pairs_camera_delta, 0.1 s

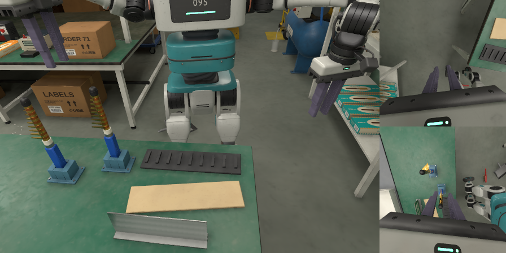R -343 -172 614, 7 79 61, 35 -59 72, 34. L 375 -46 693, 3 72 69, -97 18 -14, 26. Base. Camera 590, -6 -79 -62

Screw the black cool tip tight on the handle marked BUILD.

R: position x=-5 y=-3 z=+1 rotation rx=+0.1 ry=-0.3 rz=+0.1 | L: position x=+0 y=+0 z=+0 | base forward=+0 left=+0 turn_left=+0.0
